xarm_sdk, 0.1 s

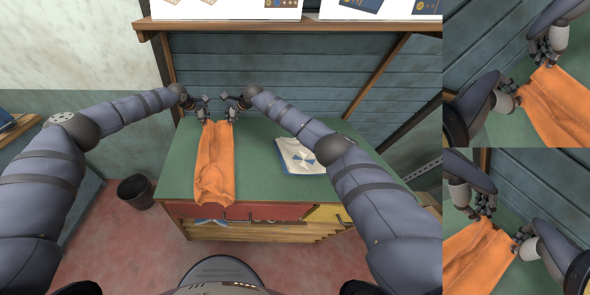R 721 -38 888, -5 20 -98, 97 25 0, 1, tips 16 41 123, 21 56 125, 4 57 125, -12 52 121, -28 54 109. L 718 78 885, -6 -15 -99, -93 36 0, 0, tips 17 -43 121, 22 -59 125, 4 -58 124, -13 -54 122, -28 -56 109. Base. Head 0 47. Camera 130 0 1332, 68 0 -73, 0 -100 0
right.set_servo_cartesian([721.0, -38.1, 887.6, 180.0, -12.0, 104.5])
right.set_gripper_position(7)
right.move_thumb(15.9, 41.0, 122.9)
right.move_index(20.9, 56.4, 124.9)
right.move_middle(4.4, 57.2, 125.0)
right.move_ring(-12.5, 52.0, 121.4)
right.move_little(-27.8, 54.0, 109.4)
left.set_servo_cartesian([717.6, 78.2, 884.5, 179.9, -9.1, -111.1])
left.set_gripper_position(0)
left.move_thumb(16.6, -43.3, 121.4)
left.move_index(21.7, -58.6, 125.0)
left.move_middle(4.5, -57.5, 123.9)
left.move_ring(-12.8, -54.3, 121.5)
left.move_little(-27.6, -56.1, 109.0)
base.move(0.0, 0.0, 0.0)
head.move(-0.1, 47.0)

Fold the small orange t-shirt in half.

right.set_servo_cartesian([717.2, -38.1, 892.4, 180.0, -12.0, 104.6])
right.set_gripper_position(0)
right.move_thumb(16.2, 43.3, 122.3)
right.move_index(20.6, 53.3, 123.8)
right.move_middle(4.5, 55.1, 124.1)
right.move_ring(-12.5, 52.3, 121.4)
right.move_little(-27.7, 54.0, 109.4)
left.set_servo_cartesian([714.8, 78.2, 889.3, 179.9, -9.1, -111.1])
left.move_thumb(17.1, -51.4, 118.2)
left.move_index(21.0, -50.1, 122.0)
left.move_middle(4.1, -56.2, 123.2)
left.move_ring(-12.8, -55.1, 121.6)
left.move_little(-27.5, -56.1, 109.0)
base.move(-0.1, 0.0, 0.0)
